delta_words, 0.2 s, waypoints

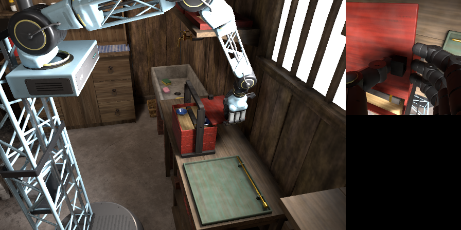R 284 721 1047, -8 95 29, 27 30 -91, 28, tips 0 -29 176, 30 23 177, 0 23 178, -30 23 177. Base. Camera 937, -1 56 83, 100 1 0

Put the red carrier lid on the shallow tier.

R left 9 near 1 tipaway 1 close 15t500522491i500489497m500489497r500490497 B500500500
